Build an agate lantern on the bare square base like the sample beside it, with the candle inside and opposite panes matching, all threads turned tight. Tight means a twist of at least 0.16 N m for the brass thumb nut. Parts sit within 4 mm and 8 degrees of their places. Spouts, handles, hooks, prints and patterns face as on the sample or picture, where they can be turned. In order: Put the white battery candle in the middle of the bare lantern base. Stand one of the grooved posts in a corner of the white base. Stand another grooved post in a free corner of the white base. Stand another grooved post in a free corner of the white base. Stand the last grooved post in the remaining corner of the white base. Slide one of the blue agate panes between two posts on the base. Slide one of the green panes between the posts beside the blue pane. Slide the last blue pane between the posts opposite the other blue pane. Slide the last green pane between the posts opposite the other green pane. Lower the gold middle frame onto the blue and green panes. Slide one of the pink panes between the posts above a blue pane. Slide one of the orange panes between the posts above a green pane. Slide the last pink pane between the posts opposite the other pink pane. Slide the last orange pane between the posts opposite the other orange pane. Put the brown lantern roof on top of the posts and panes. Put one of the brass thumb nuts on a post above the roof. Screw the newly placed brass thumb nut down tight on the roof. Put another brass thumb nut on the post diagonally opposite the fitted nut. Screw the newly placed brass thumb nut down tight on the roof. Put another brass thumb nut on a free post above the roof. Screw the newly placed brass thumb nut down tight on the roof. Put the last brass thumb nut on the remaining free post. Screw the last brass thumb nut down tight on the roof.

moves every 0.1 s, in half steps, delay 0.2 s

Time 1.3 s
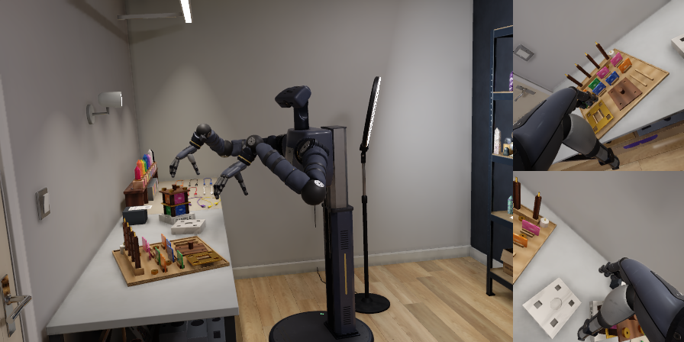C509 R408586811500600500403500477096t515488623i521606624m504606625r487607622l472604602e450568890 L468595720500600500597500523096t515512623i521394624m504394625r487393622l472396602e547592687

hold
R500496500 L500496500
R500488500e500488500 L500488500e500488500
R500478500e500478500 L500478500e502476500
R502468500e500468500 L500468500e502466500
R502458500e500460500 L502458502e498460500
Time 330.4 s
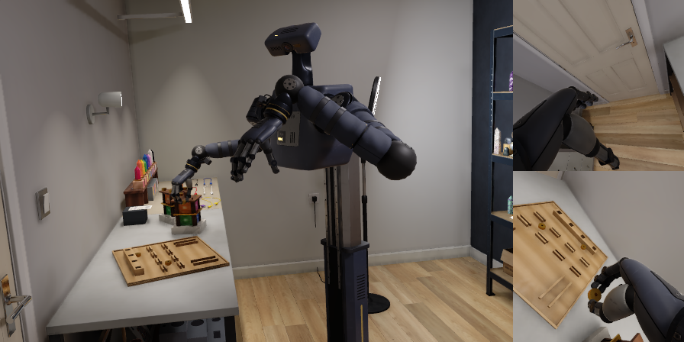C509 R413606766499600499426498432018t515530624i524563625m506563625r490542556l478542551e507553781 L497546539500600500584500555096t515512623i521394624m504394625r487393622l472396602e582543535

R514474597500464498500e453480508
R513484586500478498500e460472511
R512496568500486498500
R508508545
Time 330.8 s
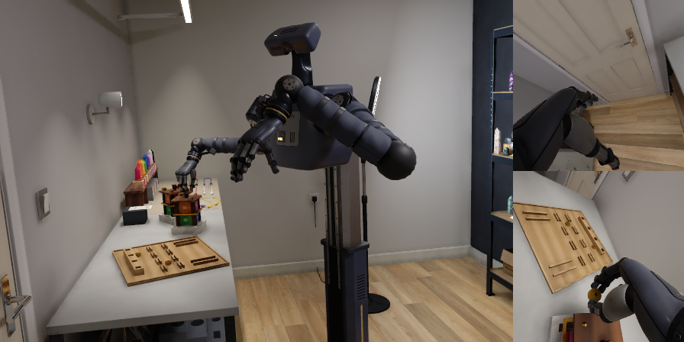C509 R415600787499600498447497415018t515530624i524563625m506563625r490542556l478542551e498552781 L497546540500600500584500555096t515512623i521394624m504394625r487393622l472396602e582543535

R505512523
R501508508
hold
R500500500502500500500
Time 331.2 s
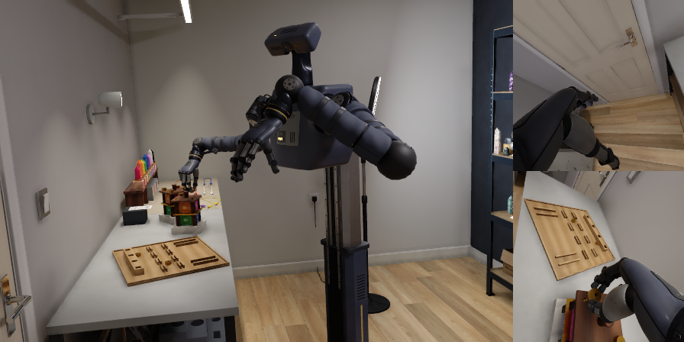C509 R417602794499600498450498414018t515530624i524563625m506563625r490542556l478542551e495550781 L497546540500600500584500555096t515512623i521394624m504394625r487393622l472396602e582542535

hold
hold
hold
R500510500
R500520500498500500500
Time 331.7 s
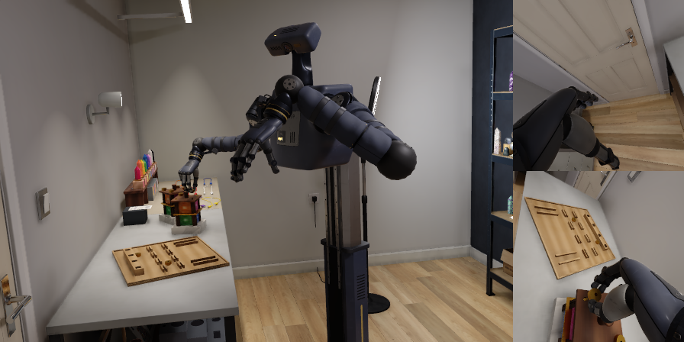C509 R417602794499600499450499414018t515530624i524563625m506563625r490542556l478542551e495550781 L497546540500600500584500555096t515512623i521394624m504394625r487393622l472396602e582542535

R500522502
R500520502
R500514500
R500510500
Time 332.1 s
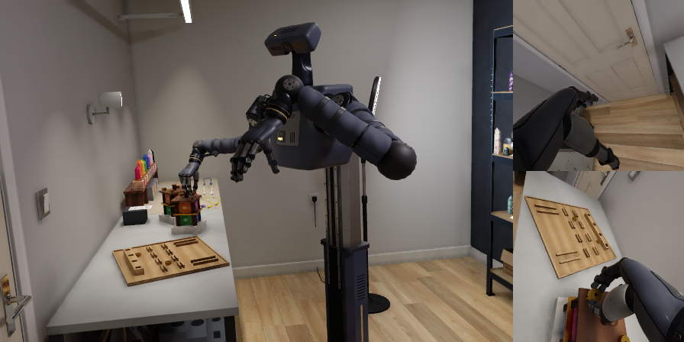C509 R417606794499600498450498414018t515530624i524563625m506563625r490542556l478542551e493552780 L497546539500600500584500555096t515512623i521394624m504394625r487393622l472396602e582542535

R502508500
R500508500
R500508500
R500506500
